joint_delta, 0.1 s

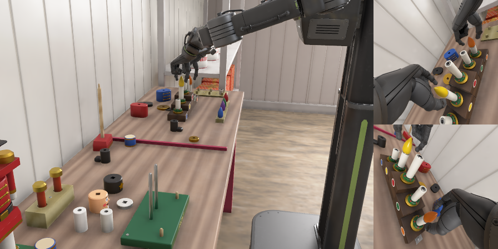R joints 61 60 -87 80 89 -30 -15, 563 -331 116, 0 0 -100, 87 50 0, 23, tips 13 15 104, 12 64 106, 5 37 62, -8 34 55, -18 33 50. L joints 69 1 -92 69 42 -53 52, 562 -134 156, 0 0 -100, -87 50 0, 23, tips 12 -15 104, 13 -64 106, 5 -37 62, -8 -34 55, -18 -33 50. Torso joints 765. Base. Camera 249 1355 507, 18 -92 -34, -98 -19 1

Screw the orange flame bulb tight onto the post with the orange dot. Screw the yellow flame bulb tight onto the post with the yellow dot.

R495497499496497506504493t499504500i500494500m500500499r500500500l500500500 L493498498496493505502493t500496500i500507499m500500500r500500500l500500500 B500500500
